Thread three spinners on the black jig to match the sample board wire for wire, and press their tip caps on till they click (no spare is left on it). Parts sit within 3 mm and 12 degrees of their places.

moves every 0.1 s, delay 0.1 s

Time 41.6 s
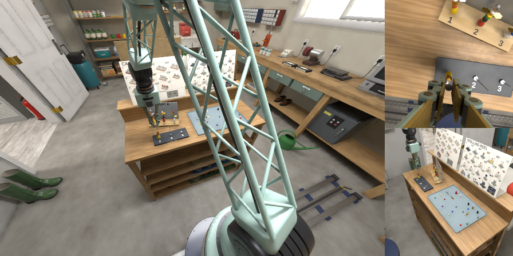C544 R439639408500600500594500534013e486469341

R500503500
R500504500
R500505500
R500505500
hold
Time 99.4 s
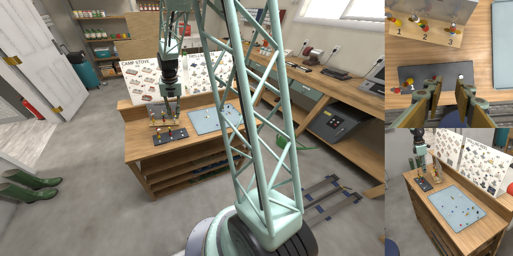C544 R471633424499600500600501508028e504466346

R536504527500518499500
R536506528501518499500
R535508527501518499500
R534511527501518498500
R534514526501518498500
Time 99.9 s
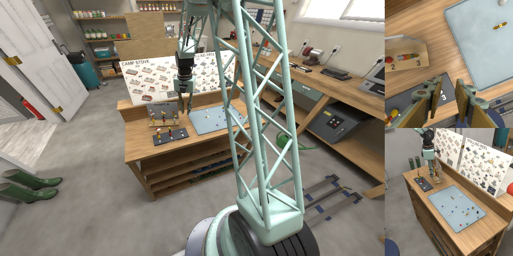C544 R490636439499600499597501474028e514470356

R533515525501518499500
R533518526502518499500
R533519526502518499500
R533517525501518499500
R533517525501518499500
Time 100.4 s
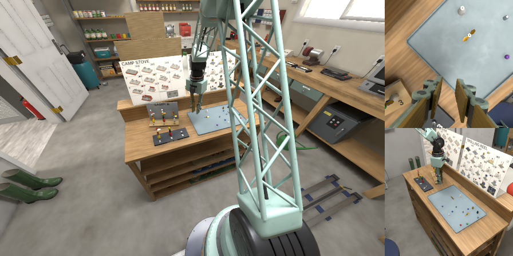C544 R508645453499600499582500442028e523478369

R532518526502517499500
R532518525502517499500
R532520525501518499500
R530523523501518499500
R526526520502516499500
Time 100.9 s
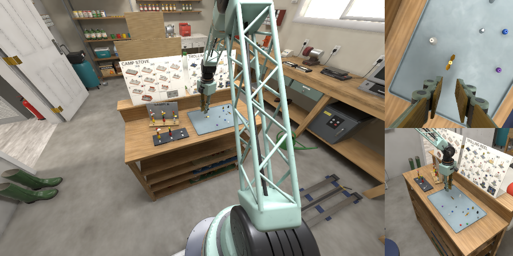C544 R526655466499600498558499418028e533489381

R517528513502513498500
R509527508502509498500
R502521503502505499500
R500514500
R499507500
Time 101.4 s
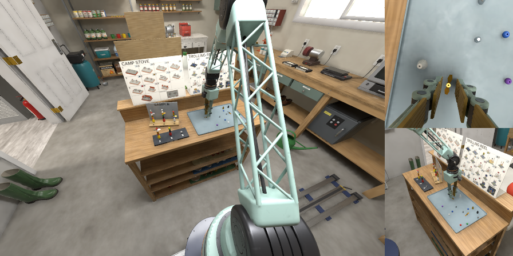C544 R533669471499600499542499409028e537499390

hold
hold
hold
R500506500
R500511500500500500479
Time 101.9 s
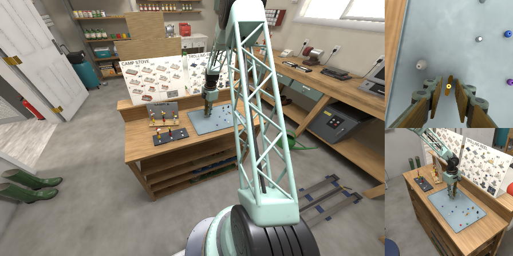C544 R533670472500600500542500409028e537500390

R500510500
hold
hold
hold
hold
R500500500500500500497
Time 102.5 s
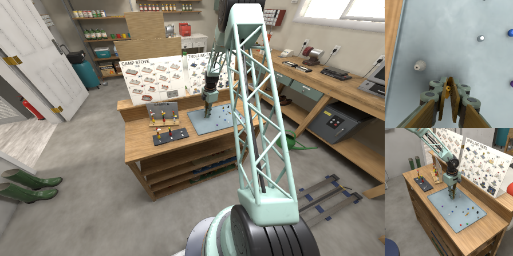C544 R533673471500600500542500409009e537502392

hold
hold
R500486500
R499472499
R494465495
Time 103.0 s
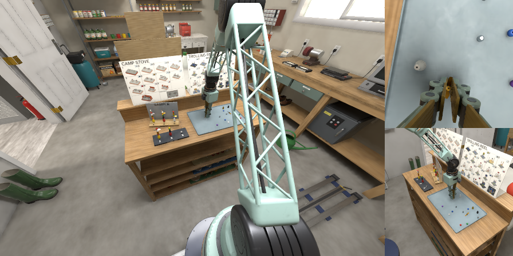C544 R533671471500600500542500409008e537500390

R488468492
R478471483
R470472475
R465476473
R463478471
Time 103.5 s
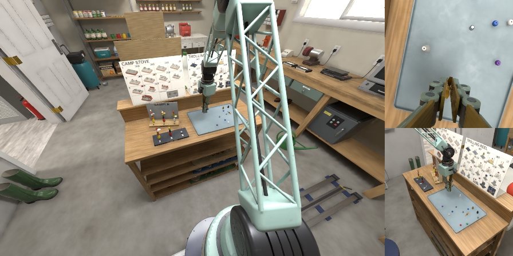C544 R524654464500600501542501409008e532487379

R463480470
R463480470
R462480471
R462481470
R462482469
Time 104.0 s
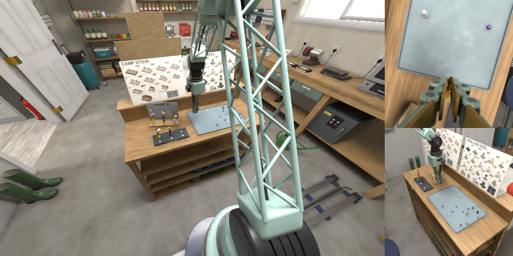C544 R503642449501600502542501409008e521475365

R461484470
R461488469
R460491469
R460495468
R460498469
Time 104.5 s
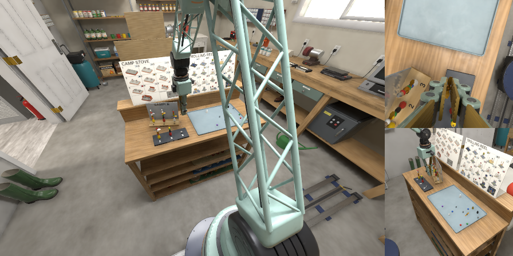C544 R482634432501600501542501409008e510467351

R462501470
R466503473
R472506478
R479510484
R488512491
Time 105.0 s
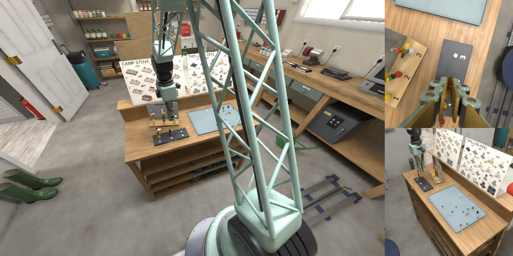C544 R463635417501600501542500409008e500465344

R494511496
R498507498
hold
hold
hold
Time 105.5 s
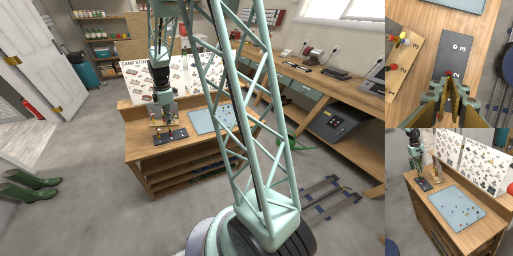C544 R459639414500600500542500409008e497467345

R500500501
R502500501
R503501501
R502502501
R500503501
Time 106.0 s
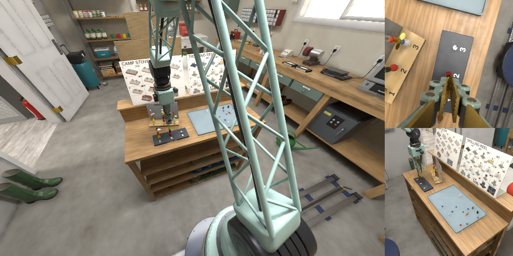C544 R460639415500600500542500409008e498467345

R500504500
R500505500
R500504500
hold
hold
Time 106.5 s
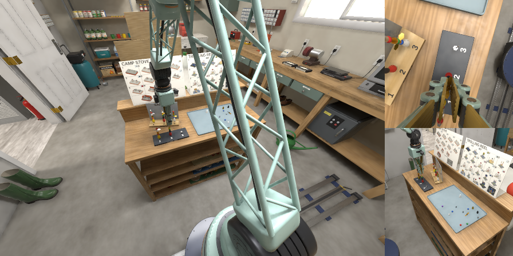C544 R460641415500600500542500409008e497468346

R500508499
R500516499
R500517500
R500512500500500500520
R500505500
